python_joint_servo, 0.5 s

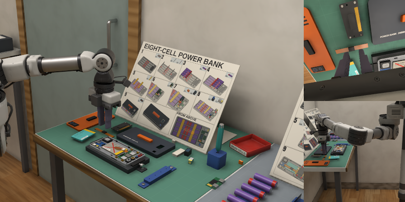R joints -80 96 79 114 80 98 129, 647 165 892, 0 0 -100, 26 -96 0, 23. Torso joints 537. Base. Camera 132 -912 1466, 51 77 -38, 84 -53 3
arm.servo_j([-1.390, 1.674, 1.376, 1.995, 1.398, 1.706, 2.247])
arm.gripper.move(0.023)
torso.move(0.537)
base.move(0.000, 0.000, 0.000)

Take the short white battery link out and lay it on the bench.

arm.servo_j([-1.184, 1.743, 1.335, 2.125, 1.302, 1.680, 1.900])
arm.gripper.move(0.016)
